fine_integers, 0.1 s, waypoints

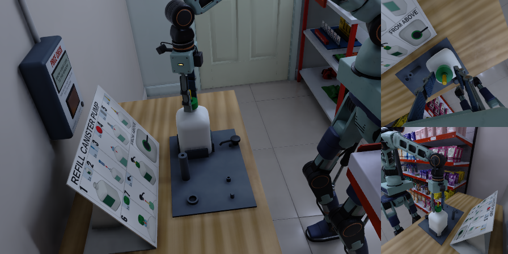R 633 -35 205, -1 -1 -100, -39 -92 1, 58. Camera 716 903 804, -6 -80 -60, -98 15 -10
63280,-3454,20456,30709,-6317,-94,5752

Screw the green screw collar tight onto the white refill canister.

63249,-3435,20377,30963,-5056,-130,5753
